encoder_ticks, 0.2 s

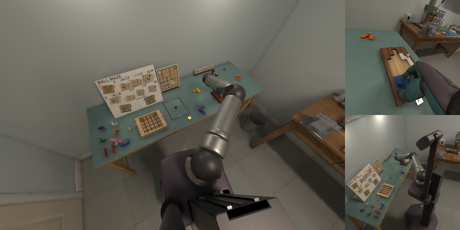R joints 42 82 43 49 82 -68 -40, 657 -411 35, 32 -20 -92, -47 -88 3, 10, tips 15 29 125, 15 65 125, 6 44 73, -10 41 63, -22 40 58. Torso joints 717. Base. Camera 12 137 790, 53 -11 -84, -21 -98 0
2520,2985,2540,2605,2984,1273,1598,10,15,29,125,15,65,125,6,44,73,-10,41,63,-22,40,58,717,0,0,2048

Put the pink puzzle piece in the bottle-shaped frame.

2520,2985,2540,2604,2984,1273,1598,10,15,29,125,15,64,125,6,43,74,-10,41,65,-22,40,58,717,0,0,2048
